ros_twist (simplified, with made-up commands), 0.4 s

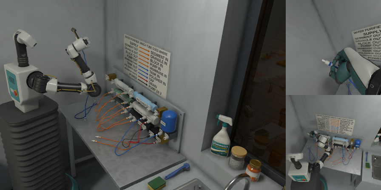R 376 -95 1475, 10 90 -42, 98 0 21, 0, tips 17 36 107, 19 52 108, 7 45 63, -10 43 56, -22 42 51. Base. Camera -695 -1641 1970, 68 58 -44, 67 -74 5

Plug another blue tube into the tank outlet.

twist: {linear: {x: 0.002, y: 0.011, z: 0.001}, angular: {x: 0.00, y: 0.00, z: 0.00}}
gripper: {position: 0.000}
thumb: {thumb_x: 0.000, thumb_y: 0.000, thumb_z: 0.000}
index: {index_x: 0.000, index_y: 0.000, index_z: 0.000}
middle: {middle_x: 0.000, middle_y: 0.000, middle_z: 0.000}
ring: {ring_x: 0.000, ring_y: 0.000, ring_z: 0.000}
little: {little_x: 0.000, little_y: 0.000, little_z: 0.000}
cmd_vel: {linear: {x: -0.006, y: -0.030}, angular: {z: 0.000}}
